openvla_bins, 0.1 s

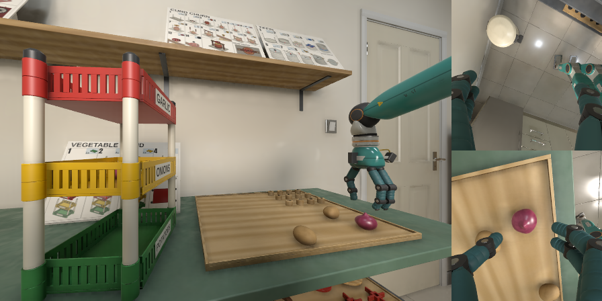R 393 137 481, 2 100 0, 7 0 -100, 65, tips 0 -42 145, 12 41 147, -12 41 146. L -496 -27 -295, 0 100 0, 81 0 59, 126, tips 0 75 145, 12 -74 147, -12 -74 147. Base. Head -36 0. Camera 1089, 0 -100 0

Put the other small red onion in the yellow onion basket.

128 138 129 128 128 128 132 128 128 128 128 128 128 128 128 128 128 128 128 128 128 128 255 128 128 128 128 128 128 128 128 128 128 128 128 128 128
